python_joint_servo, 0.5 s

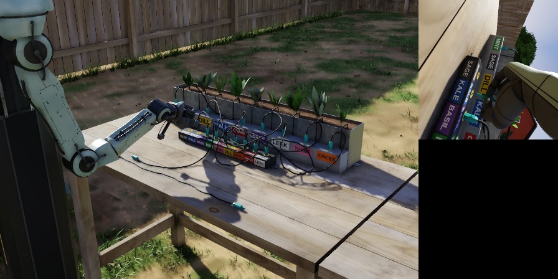R joints -83 10 103 24 -48 -94, 114 666 78, 41 78 -47, -87 49 4, 1, tips 23 40 128, 25 66 131, 8 54 75, -14 52 67. Torso joints 640. Base. Camera 1410 -623 760, -64 66 -38, 73 69 -3
arm.servo_j([-1.453, 0.178, 1.795, 0.423, -0.829, -1.640])
arm.gripper.move(0.001)
arm.move_thumb(0.023, 0.040, 0.128)
arm.move_index(0.025, 0.066, 0.131)
arm.move_middle(0.008, 0.054, 0.075)
arm.move_ring(-0.014, 0.052, 0.067)
torso.move(0.640)
base.move(0.000, 0.000, 0.000)

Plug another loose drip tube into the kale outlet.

arm.servo_j([-1.465, 0.159, 1.761, 0.405, -0.762, -1.696])
arm.move_thumb(0.025, 0.050, 0.124)
arm.move_index(0.027, 0.055, 0.124)
arm.move_middle(0.008, 0.055, 0.074)
